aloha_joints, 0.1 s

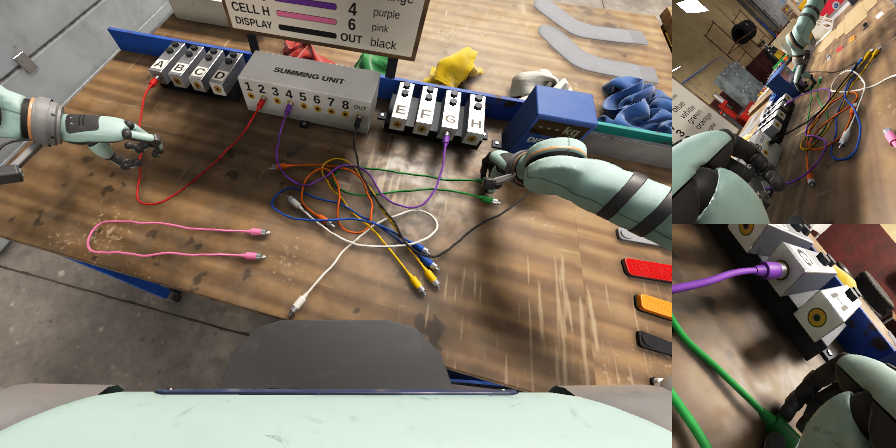R joints 32 70 -44 109 53 -65 77, 488 -331 1, 0 0 -100, 100 -8 0, 5, tips 14 26 90, 15 50 92, 6 37 63. L joints 17 66 -1 100 140 -88 -33, 431 320 142, 8 -29 -95, -28 91 -30, 13, tips 14 -21 90, 14 -58 91, 5 -36 62. Torso joints 272. Base. Head 0 57. Camera 110 0 530, 46 0 -89, 0 -100 0
[0.303, 1.150, -0.022, 1.749, 2.436, -1.530, -0.576, 0.16, 0.014, -0.021, 0.090, 0.014, -0.058, 0.091, 0.005, -0.036, 0.062, 0.551, 1.215, -0.774, 1.903, 0.933, -1.141, 1.345, 0.06, 0.014, 0.026, 0.090, 0.015, 0.050, 0.092, 0.006, 0.037, 0.063, 0.272, 0.000, 0.000, 0.000, 0.002, 1.000]

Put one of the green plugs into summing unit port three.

[0.303, 1.150, -0.022, 1.749, 2.436, -1.530, -0.576, 0.16, 0.014, -0.021, 0.090, 0.014, -0.058, 0.091, 0.005, -0.036, 0.062, 0.551, 1.215, -0.774, 1.903, 0.933, -1.140, 1.344, 0.05, 0.014, 0.024, 0.090, 0.015, 0.049, 0.091, 0.006, 0.037, 0.062, 0.272, 0.000, 0.000, 0.000, 0.002, 0.999]
